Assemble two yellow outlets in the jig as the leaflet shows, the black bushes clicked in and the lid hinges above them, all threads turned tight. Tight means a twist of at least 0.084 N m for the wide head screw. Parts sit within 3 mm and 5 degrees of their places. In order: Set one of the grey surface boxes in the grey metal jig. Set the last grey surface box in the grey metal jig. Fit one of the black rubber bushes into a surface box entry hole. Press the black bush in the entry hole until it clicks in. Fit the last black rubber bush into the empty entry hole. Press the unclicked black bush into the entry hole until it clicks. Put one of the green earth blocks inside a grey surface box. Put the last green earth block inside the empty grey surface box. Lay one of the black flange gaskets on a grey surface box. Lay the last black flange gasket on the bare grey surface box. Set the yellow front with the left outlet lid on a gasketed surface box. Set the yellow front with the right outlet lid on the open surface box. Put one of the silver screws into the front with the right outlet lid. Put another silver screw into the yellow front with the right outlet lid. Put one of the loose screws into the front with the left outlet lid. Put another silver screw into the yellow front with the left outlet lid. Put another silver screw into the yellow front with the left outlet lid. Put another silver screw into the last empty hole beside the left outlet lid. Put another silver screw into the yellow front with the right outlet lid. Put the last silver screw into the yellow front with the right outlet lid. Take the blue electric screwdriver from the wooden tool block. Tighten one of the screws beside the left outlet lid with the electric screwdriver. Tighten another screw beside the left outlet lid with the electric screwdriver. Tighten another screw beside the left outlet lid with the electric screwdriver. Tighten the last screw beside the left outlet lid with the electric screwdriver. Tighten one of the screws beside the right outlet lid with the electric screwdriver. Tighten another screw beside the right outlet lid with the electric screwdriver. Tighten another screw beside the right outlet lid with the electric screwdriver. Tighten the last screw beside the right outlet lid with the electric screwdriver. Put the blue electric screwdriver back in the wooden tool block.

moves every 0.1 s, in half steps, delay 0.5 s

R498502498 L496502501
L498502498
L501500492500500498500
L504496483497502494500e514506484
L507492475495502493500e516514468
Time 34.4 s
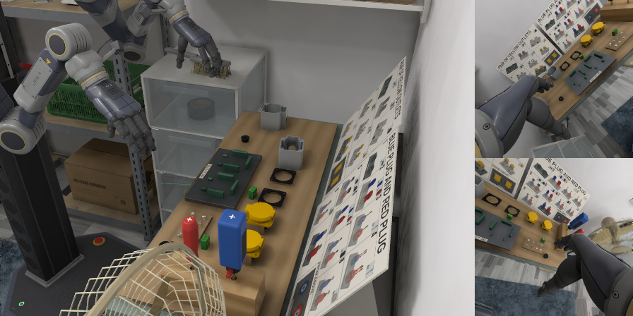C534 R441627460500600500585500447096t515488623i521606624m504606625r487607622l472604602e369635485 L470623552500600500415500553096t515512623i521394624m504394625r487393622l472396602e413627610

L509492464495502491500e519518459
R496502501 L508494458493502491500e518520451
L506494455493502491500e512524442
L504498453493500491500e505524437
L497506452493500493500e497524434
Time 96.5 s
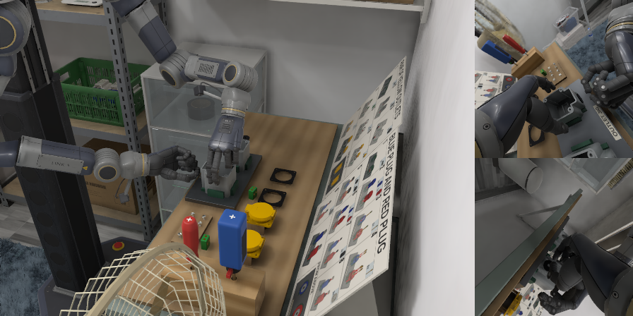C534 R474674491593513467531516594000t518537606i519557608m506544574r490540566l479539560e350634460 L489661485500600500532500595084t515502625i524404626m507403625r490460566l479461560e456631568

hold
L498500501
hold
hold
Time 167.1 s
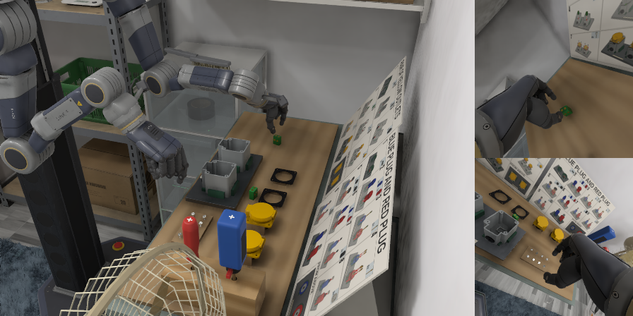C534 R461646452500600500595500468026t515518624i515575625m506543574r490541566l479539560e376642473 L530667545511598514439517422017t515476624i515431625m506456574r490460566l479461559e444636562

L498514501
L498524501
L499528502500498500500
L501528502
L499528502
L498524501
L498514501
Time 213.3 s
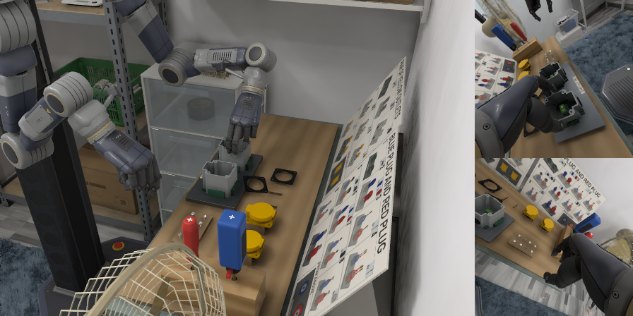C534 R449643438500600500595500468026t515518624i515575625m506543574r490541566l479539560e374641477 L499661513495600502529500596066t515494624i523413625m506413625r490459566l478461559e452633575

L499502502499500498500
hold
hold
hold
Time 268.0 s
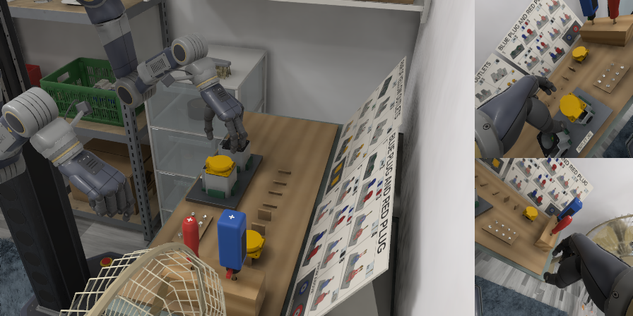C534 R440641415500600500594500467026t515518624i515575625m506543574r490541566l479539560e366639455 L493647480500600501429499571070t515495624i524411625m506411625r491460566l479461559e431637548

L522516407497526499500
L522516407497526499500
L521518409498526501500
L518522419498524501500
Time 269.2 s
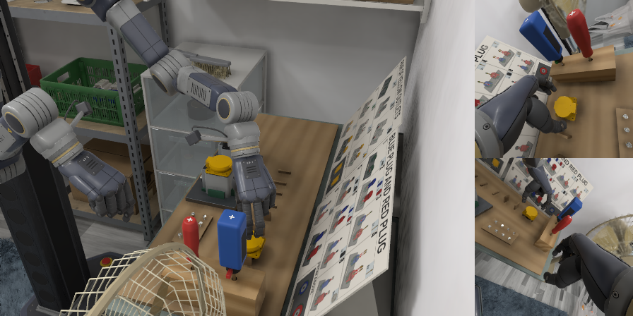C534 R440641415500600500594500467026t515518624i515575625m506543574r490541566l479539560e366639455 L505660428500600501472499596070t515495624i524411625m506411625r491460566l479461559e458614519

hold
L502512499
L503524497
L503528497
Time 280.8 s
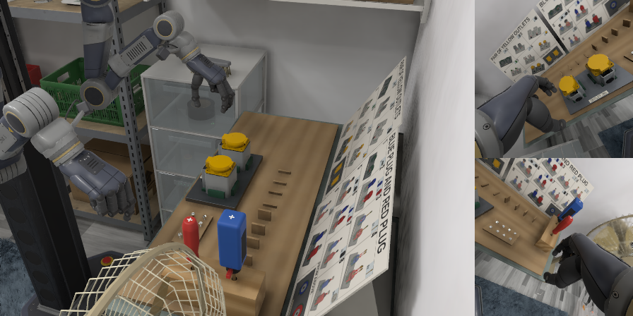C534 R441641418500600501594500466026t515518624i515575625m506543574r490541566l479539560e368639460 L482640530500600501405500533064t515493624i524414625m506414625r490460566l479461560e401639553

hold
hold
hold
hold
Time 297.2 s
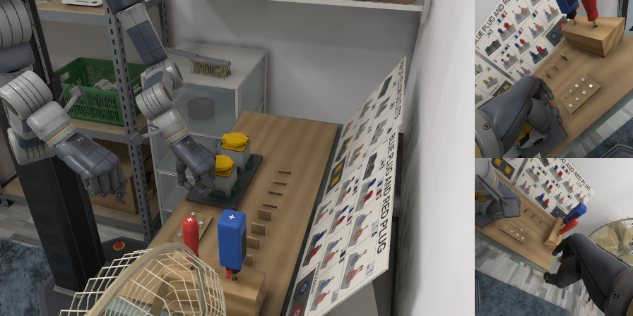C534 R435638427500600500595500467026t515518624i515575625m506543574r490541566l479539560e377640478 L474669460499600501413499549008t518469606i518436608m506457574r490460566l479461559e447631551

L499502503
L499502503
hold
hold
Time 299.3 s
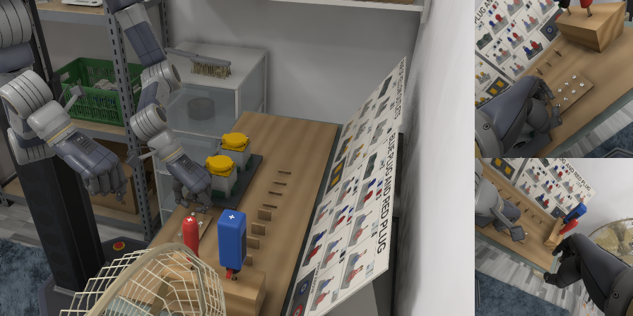C534 R435638427500600500595500467026t515518624i515575625m506543574r490541566l479539560e377640478 L473678458500600500412500548008t518469606i518436608m506457574r490460566l479461559e445632551

hold
Lt500495500i501505500
hold
Li501505500
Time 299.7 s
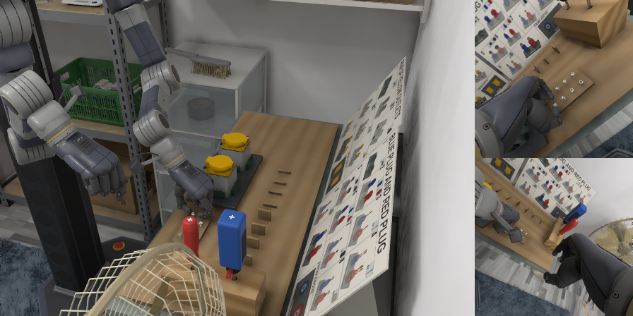C534 R435638427500600500595500467026t515518624i515575625m506543574r490541566l479539560e377640478 L474680458500600500412500548008t518469606i518436608m506457574r490460566l479461559e445632551

Li500505500
Li500505500
Lt500499500i500505500
Lt500501500i500501500
Lt500500499i500501499m500500499r500500499l500500499
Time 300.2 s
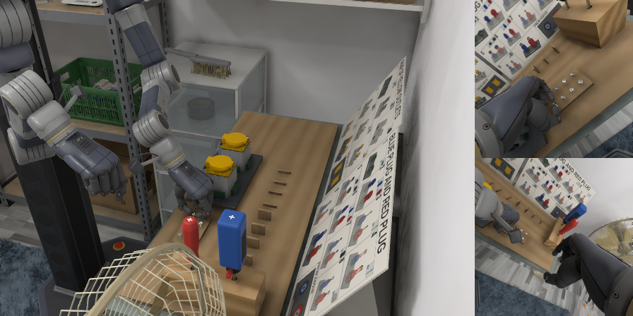C534 R435638427500600500595500467026t515518624i515575625m506543574r490541566l479539560e377640478 L473680458500600500412500548001t518465606i519441608m506457574r490460566l479461559e445632551

Lm500500498r500500498l500500498
Lt500498499i500502499m500500497
Lr500500498
Ll501500499
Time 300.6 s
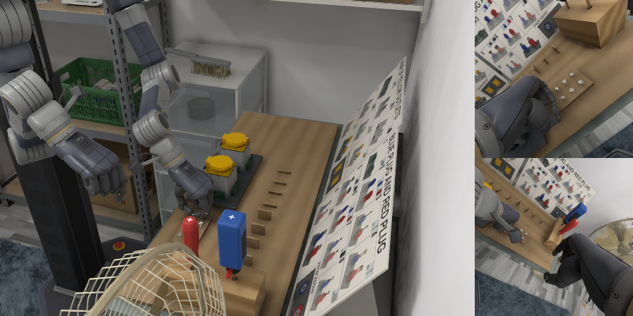C534 R435638427500600500595500467026t515518624i515575625m506543574r490541566l479539560e377640478 L474680458500600500412500548000t517465607i519445608m507457574r490460566l479461559e445632551

Lm500500499
Lt500499500i500501500
Lt500500499i500500499m500500501r500500501l499500501
Lt500502500i500498500m500500501
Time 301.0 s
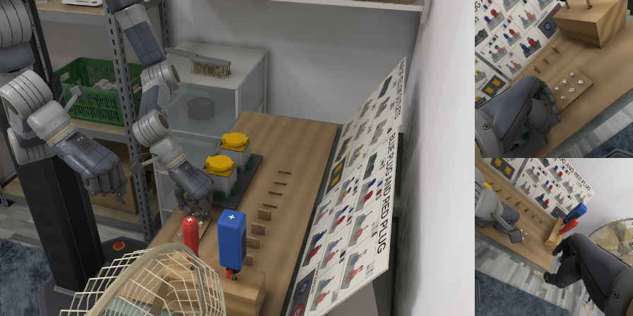C534 R435638427500600500595500467026t515518624i515575625m506543574r490541566l479539560e377640478 L473680458500600500412500548000t517465606i519445608m507457571r490460563l478461558e445632551

Lt500503501i500497500
Lt500505500i499493500
Lt500503500i499493500m500500501r500500501l501500501
Lt500502500m500500502
L501500502r500500502
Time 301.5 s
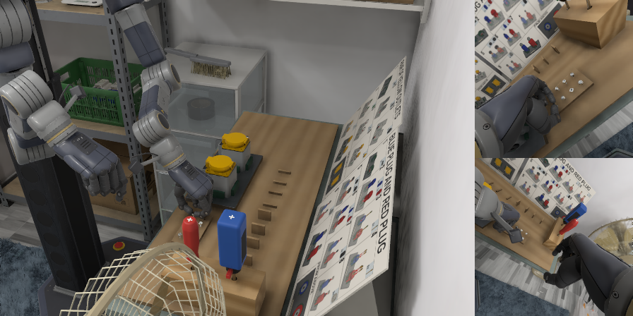C534 R435638427500600500595500467026t515518624i515575625m506543574r490541566l479539560e377640478 L473680458500600500412500548000t517465606i519445607m507457571r490460564l478461558e445632551

Ll500500501
Lm500500501
hold
hold
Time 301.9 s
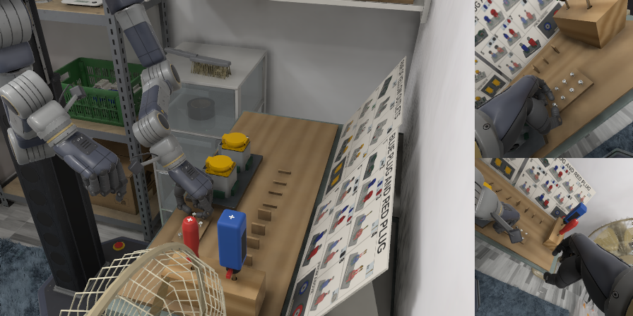C534 R435638427500600500595500467026t515518624i515575625m506543574r490541566l479539560e377640478 L473680458500600500412500548008t517469606i518437607m507457572r490460565l479461559e445632551

L499492503
L497484503
L497486503
L499494503
hold
L500500500
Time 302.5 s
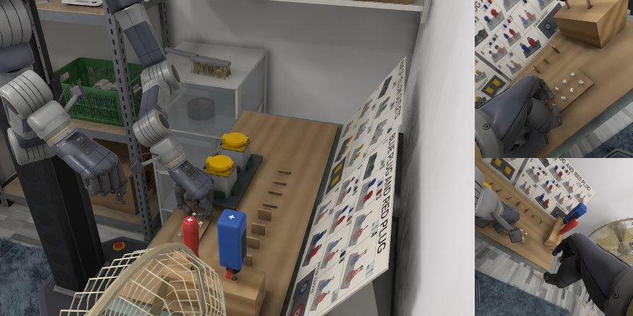C534 R435638427500600500595500467026t515518624i515575625m506543574r490541566l479539560e377640478 L474679458500600500412500548008t517470606i518437607m507457574r490460566l478461560e445632551

hold
hold
hold
L499514504489500506500
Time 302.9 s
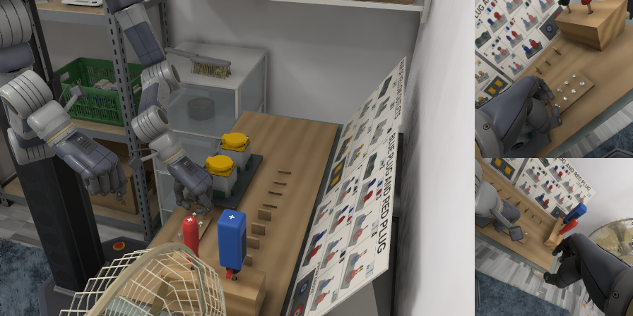C534 R435638427500600500595500467026t515518624i515575625m506543574r490541566l479539560e377640478 L473677458500600500412500548008t517470606i518437607m507457574r490460566l478461560e445632551

L502524506478500511500
L502516506483500507500
R499502503
L498502501
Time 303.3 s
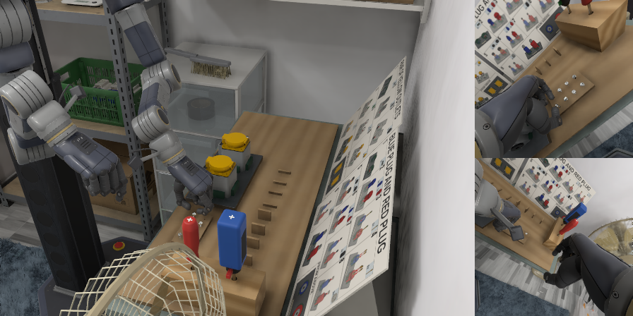C534 R435638427500600500595500467026t515518624i515575625m506543574r490541566l479539560e377640478 L473678458499600498412500548008t517470606i518437607m507457574r490460566l478461560e445632551

hold
hold
hold
Lt500495500i500505500
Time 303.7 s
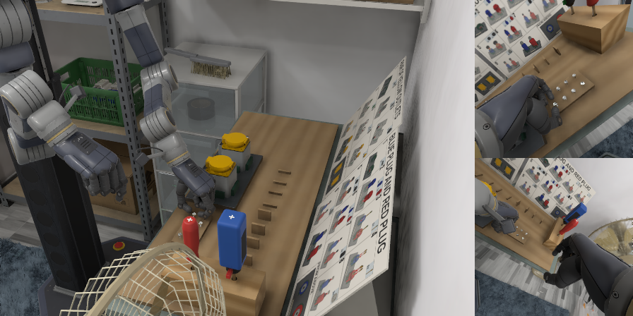C534 R435638427500600500595500467026t515518624i515575625m506543574r490541566l479539560e377640478 L474680458495599489412500548008t517470606i518437607m507457574r490460566l478461560e443634555

hold
hold
Li500505500
Lt500499500
Lt500498500i500505500
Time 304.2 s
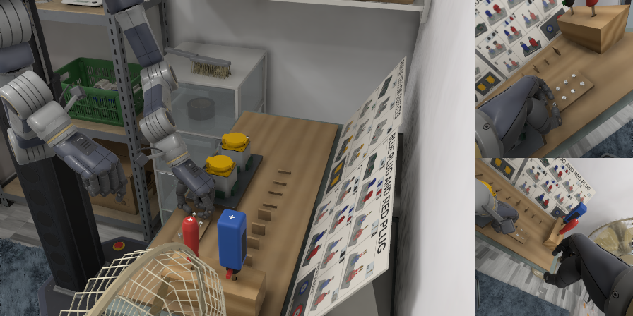C534 R435638427500600500595500467026t515518624i515575625m506543574r490541566l479539560e377640478 L474680458495599489412500548008t517470606i518437607m507457574r490460566l478461560e443634555

Lt500502500i501505500
Lt500501499i500501499m499500499r500500499l500500499
Lt500500499m500500498r500500498l501500498
Lt501497499i500501499m500500497r500500497
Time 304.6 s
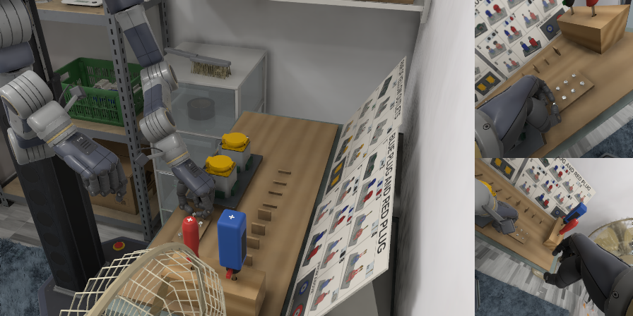C534 R435638427500600500595500467026t515518624i515575625m506543574r490541566l479539560e377640478 L474680458495599489412500548000t517465606i518443608m507457574r490460566l478461560e443634555

Ll500500498
Lt500498500
hold
L499496503m500500499
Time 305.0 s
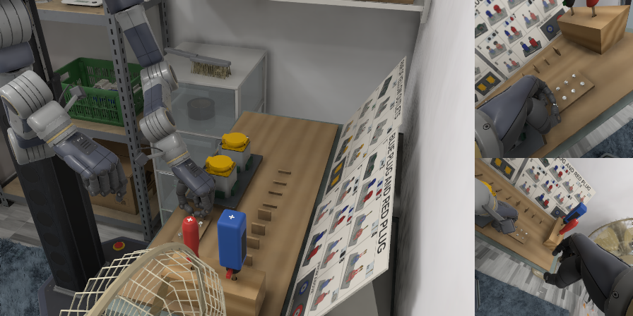C534 R435638427500600500595500467026t515518624i515575625m506543574r490541566l479539560e377640478 L474680458495599489412500548000t517466606i519446607m506457573r490460565l479461559e443634555

L501486504
L501472504
L501458504
L499440504
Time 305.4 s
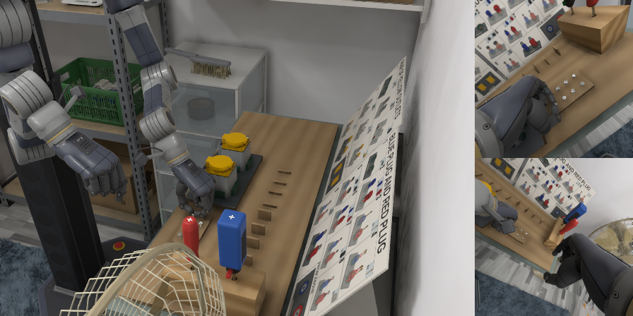C534 R435638427500600500595500467026t515518624i515575625m506543574r490541566l479539560e377640478 L474680458495599489412500548000t517465606i519446608m507457571r490460563l478461557e443634555

L499422503e524486488
L502412506
L505410517501496502500
L510424539503488501500
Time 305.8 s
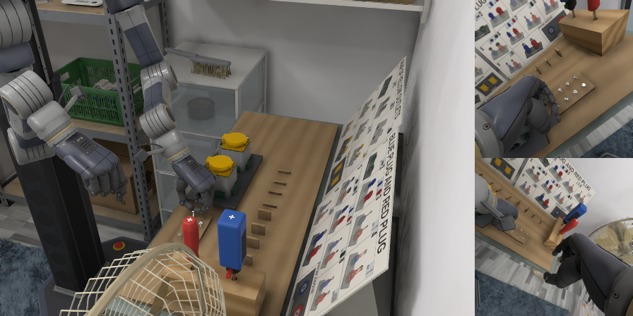C534 R435638427500600500595500467026t515518624i515575625m506543574r490541566l479539560e377640478 L474674459495599489412501548000t517465606i519446608m507457570r490460563l478461557e443634556

L518448563504480499500
L524472581504476501500
L528490588506472500500
L529500591506472500500
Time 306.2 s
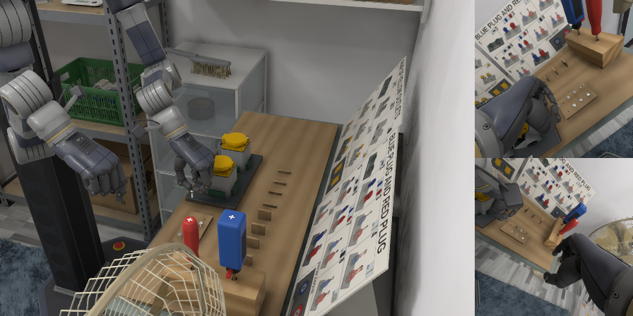C534 R435638427500600500595500467026t515518624i515575625m506543574r490541566l479539560e377639478 L475655461495599489412500547000t517465606i519446608m507457570r490460563l478461557e447632553

L529504591506472498500
L527504592506470498500
L527502592506470500500e480510529
L529502591506472500500
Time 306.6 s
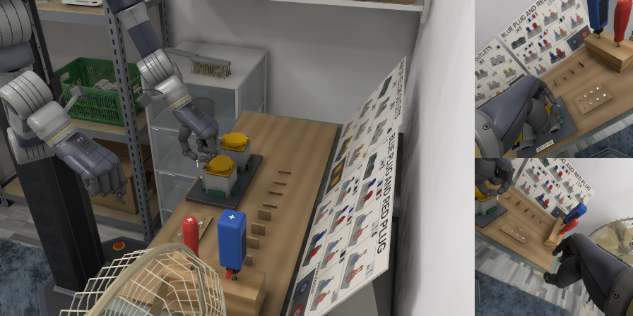C534 R435638427500600500595500467026t515518624i515575625m506543574r490541566l479539560e377639478 L479647474496600491406499533000t517465606i519446608m507457570r490460563l478461557e445634558

L529502591506472500500
L529504590506472498500
L528504588506472498500
L521514571504478499500
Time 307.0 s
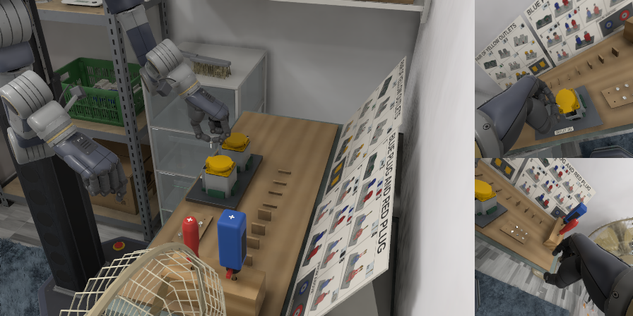C534 R435638427500600500595500467026t515518624i515575625m506543574r490541566l479539560e377640478 L487647497498600495400499509000t517465606i519446608m507457570r490460563l478461557e438637566

L511534541504488499500
L503544516
L499540504500498500500
L498528501
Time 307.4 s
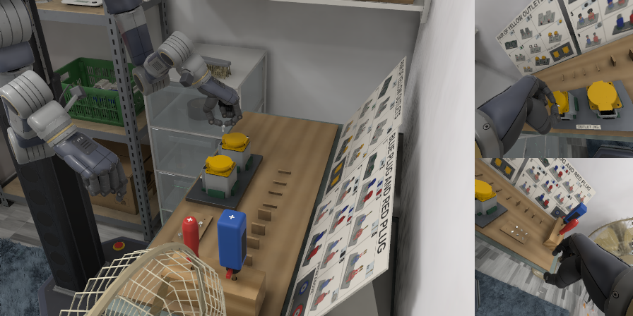C534 R435638427500600500595500467026t515518624i515575625m506543574r490541566l479539560e377640478 L493647514500600498401499490000t517465606i519446608m507457570r490460563l478461557e431639570

L500516500
L498510501
L498504501
hold
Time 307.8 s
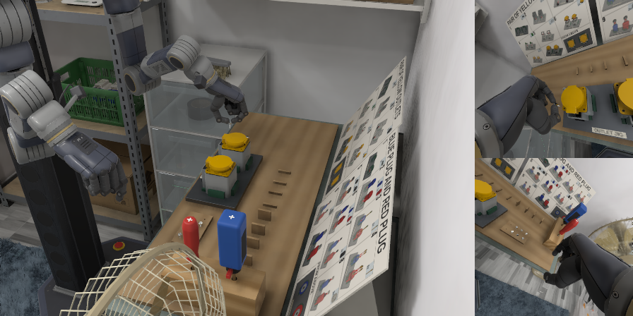C534 R435638427500600500595500467026t515518624i515575625m506543574r490541566l479539560e377640478 L495655522499600499402499481000t517465606i519446608m507457570r490460563l478461557e424640572

hold
hold
L499506503
L497510505
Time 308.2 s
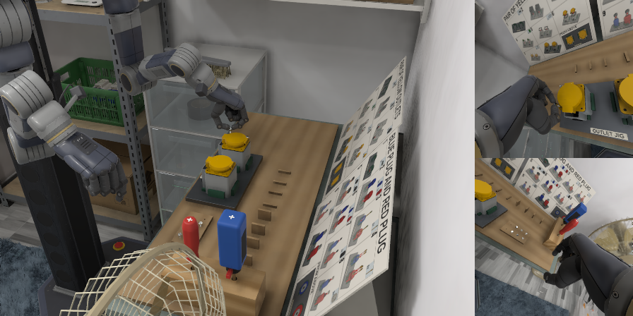C534 R435638427500600500595500467026t515518624i515575625m506543574r490541566l479539560e377640478 L495657522499600499402499481000t517465606i519446608m507457570r490460563l478461557e423640572

L497510505
L499508503
L498508501
L498508501
hold
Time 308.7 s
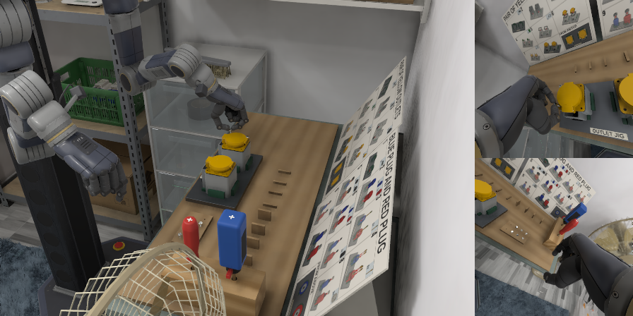C534 R435638427500600500595500467026t515518624i515575625m506543574r490541566l479539560e377640478 L495658523499600499402499481000t517465606i519446608m507457570r490460563l478461557e422640573

hold
hold
hold
hold
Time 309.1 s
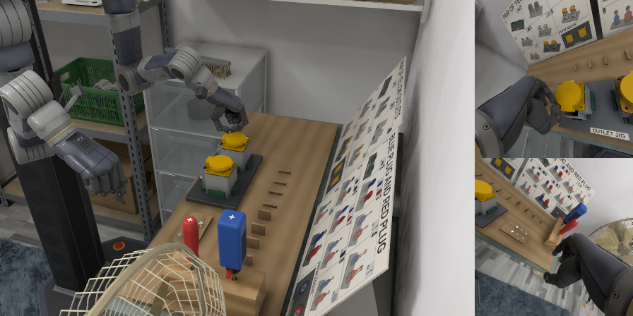C534 R435638427500600500595500467026t515518624i515575625m506543574r490541566l479539560e377640478 L495660523500600499402499481000t517465606i519446608m507457570r490460563l478461557e421640573

L498506501
L499510503
L499510503
L500508500
Lr500499499
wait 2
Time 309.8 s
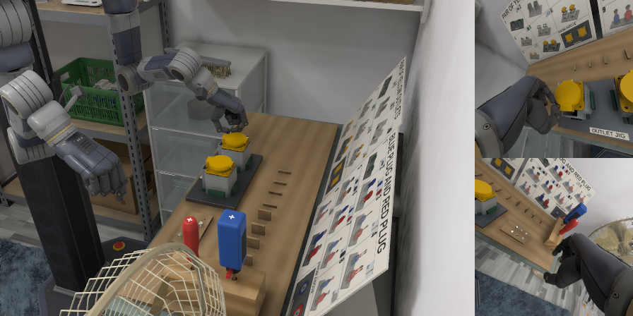C534 R435638427500600500595500467026t515518624i515575625m506543574r490541566l479539560e377640478 L495661523500600499402499481000t517465606i519446608m507457570r490460563l478461557e420640573

Lt500499500
Lt500499500i500500501r500501501
Lt500502500i500498500
Lt500503501i499497500
L499504503t500505501i499495500
L499502503t500504500
Lt500501499i499496500
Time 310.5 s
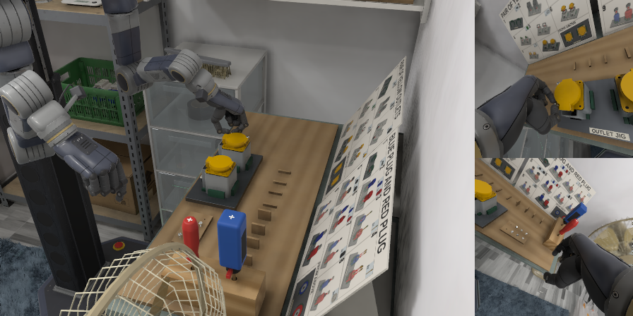C534 R435638427500600500595500467026t515518624i515575625m506543574r490541566l479539560e377640478 L495661523500600499402499481000t517465606i519446608m507457570r490459562l478461557e420640573

Li500496500m500500502r500500501l500500502
Lr500500502
Lm500500502
Lm500500502r500500502l501500501
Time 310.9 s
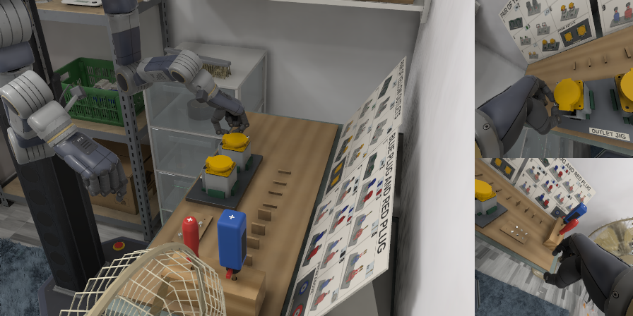C534 R435638427500600500595500467026t515518624i515575625m506543574r490541566l479539560e377640478 L495662523499600499402499481005t517469607i518442608m507457570r491460563l478461557e420640573

hold
hold
L498486501t500501501i499499500m500500501
L497470499
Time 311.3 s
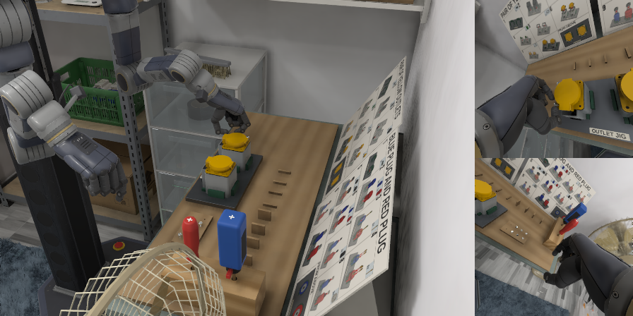C534 R435638427500600500595500467026t515518624i515575625m506543574r490541566l479539560e377640478 L495662523500600499402499481006t517469606i518438608m507457573r491460566l479461559e420640573

L495466485500506500500t501501500
L492466469500514500500
L487472445502524499500
L481478426500532500500
L479484416500534500500
L479488416500534500500e558486479
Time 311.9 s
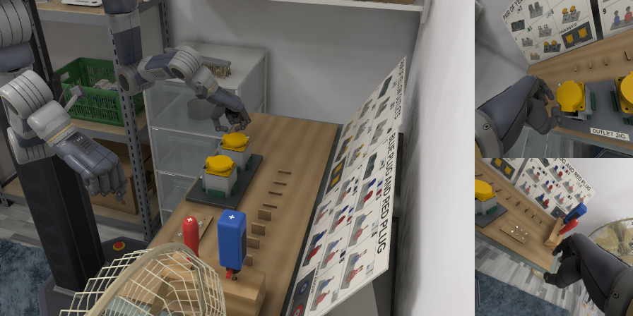C534 R435638427500600500595500467026t515518624i515575625m506543574r490541566l479539560e377640478 L495657522500600499402500482007t517469607i518437608m507457574r491460566l479461559e423640572

L479494416500534500500
L482498418498534501500
L480500418498534501500
L480502418497534499500
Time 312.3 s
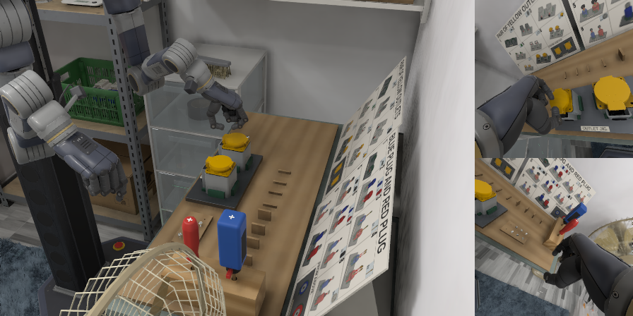C534 R435638427500600500595500467026t515518624i515575625m506543574r490541566l479539560e377640478 L492651509500600500400500501008t518469606i518437608m507457574r491460566l479461559e433638569

L479508416497536499500
L479516416500536500500
L480528418500534500500
L481542420498532501500
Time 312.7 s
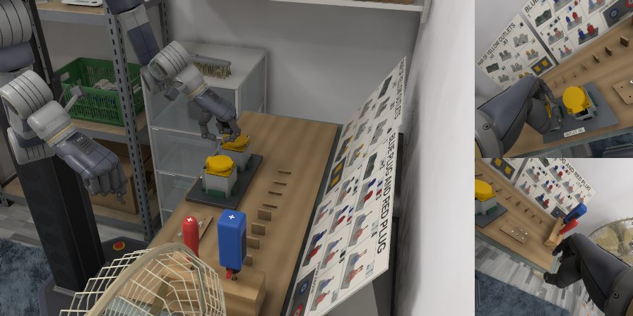C534 R435638427500600500595500467026t515518624i515575625m506543574r490541566l479539560e377640478 L487650487499600501405499531008t518469606i518437608m507457574r491460566l479461559e443635563

L483558426498530501500
L483568434497528499500
L487570445497524499500
L488566456497520499500e508488480
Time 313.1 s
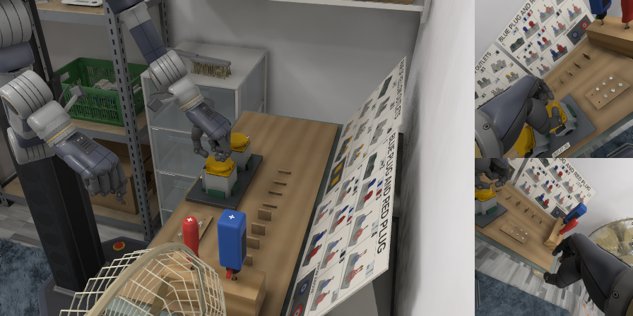C534 R435638427500600500595500467026t515518624i515575625m506543574r490541566l479539560e377640478 L483653468500600501416499555008t518469606i518437608m507457574r491460566l479461559e450631555

L494552475497512499500
L498538492498504501500
L498524501
L499514503
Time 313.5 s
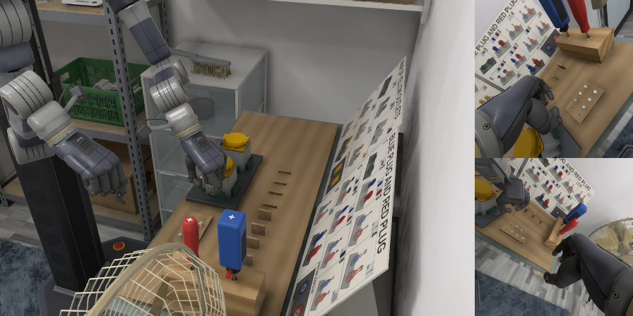C534 R435638427500600500595500467026t515518624i515575625m506543574r490541566l479539560e377640478 L480667453500600501430499571008t518469606i518437608m507457574r491460566l479461559e451628549

hold
hold
hold
hold
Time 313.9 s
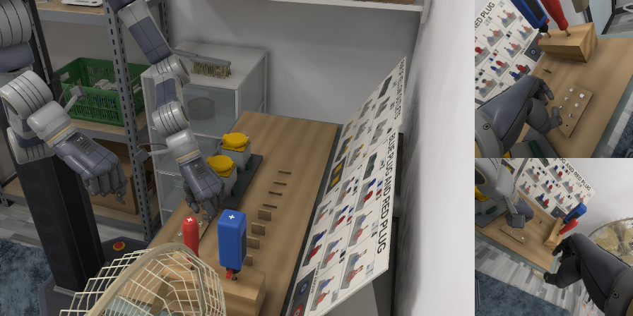C534 R435638427500600500595500467026t515518624i515575625m506543574r490541566l479539560e377639478 L479675449500600501434499575008t518469606i518437608m507457574r491460566l479461559e452627548

hold
L501502504
hold
hold
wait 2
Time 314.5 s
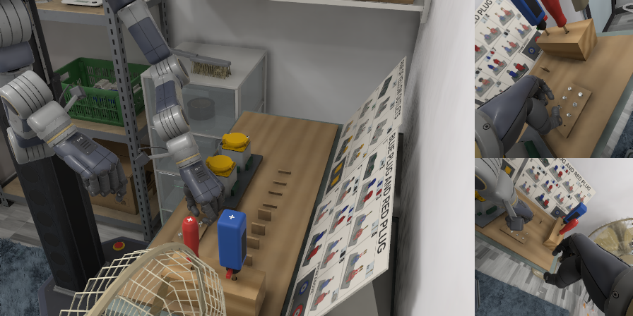C534 R435638427500600500595500467026t515518624i515575625m506543574r490541566l479539560e377639478 L479676449500600500434500575008t518469606i518437608m507457574r491460566l479461559e452628548

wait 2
L496510501
L497518503
L497522503
L498518501
L498512501
hold
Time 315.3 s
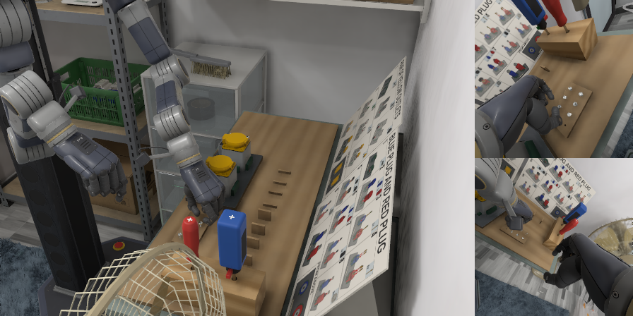C534 R435638427500600500595500467026t515518624i515575625m506543574r490541566l479539560e377639478 L479677449500600500434500575008t518469606i518437608m507457574r491460566l479461559e451628548

hold
L499500503
Lt500496500i501504500
Lt500495500i501505500
